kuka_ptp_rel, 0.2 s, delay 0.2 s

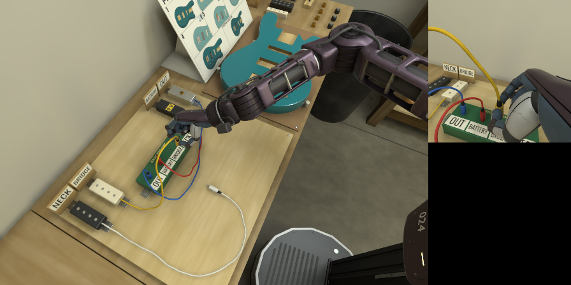R joints 79 44 -93 98 32 -36 103, 613 -65 117, 24 56 -79, 97 -16 18, 1, tips 15 30 91, 15 50 92, 6 38 53, -9 35 47, -18 35 43. Torso joints 712. Base. Camera 414 196 656, 18 -48 -86, -93 -38 1

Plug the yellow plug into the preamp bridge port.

PTP_REL {A1 -3.10, A2 -2.43, A3 1.95, A4 -4.93, A5 -1.52, A6 -0.41, A7 4.80}
GRIP(0.0)
